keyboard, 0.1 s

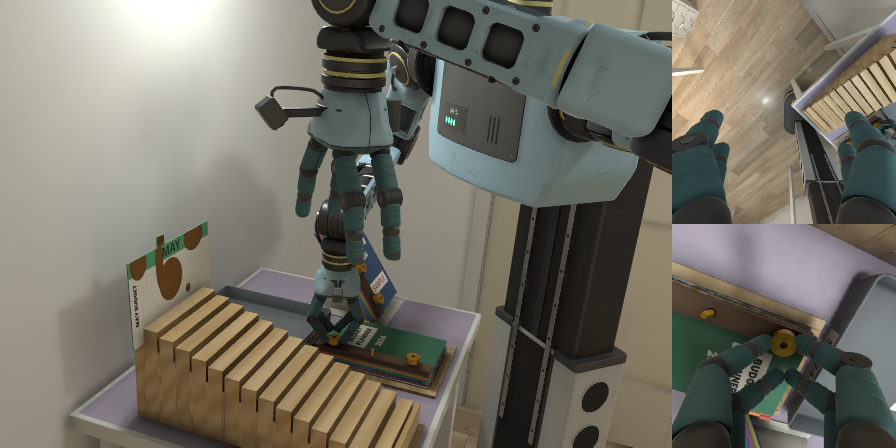R 31 603 1104, 0 100 0, -100 0 0, 19, tips 19 -18 131, 19 17 131, -19 8 127, -19 -7 127. L 21 219 620, 0 100 0, -40 0 92, 112, tips 19 66 131, 19 -66 131, -19 -66 131, -19 66 131. Base. Camera 663, 2 33 94, 100 -6 0

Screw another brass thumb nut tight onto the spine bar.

R> d4 s3 e12 x15 index 0 -1 -1 ring 0 2 -1
